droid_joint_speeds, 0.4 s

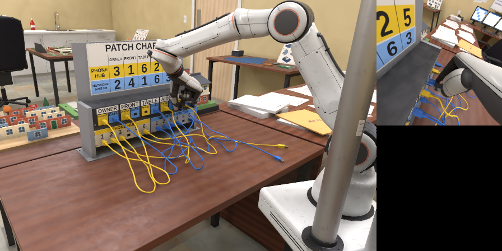R joints -42 28 83 -67 86 104, 645 323 149, 27 12 -95, 40 -92 0, 0, tips 20 56 176, 23 77 179, 9 62 91, -14 59 81, -31 59 74. Torso joints 369. Base. Camera -485 611 508, 90 -26 -36, -27 -96 2

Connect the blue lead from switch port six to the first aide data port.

[0.00, 0.05, -0.08, 0.00, 0.03, -0.03, 1.00, 0.003, 0.013, -0.009, 0.004, -0.013, -0.011, 0.000, 0.003, -0.002, -0.002, 0.004, -0.002, -0.001, 0.001, -0.003, 0.000, -0.001, 0.000, 0.000]
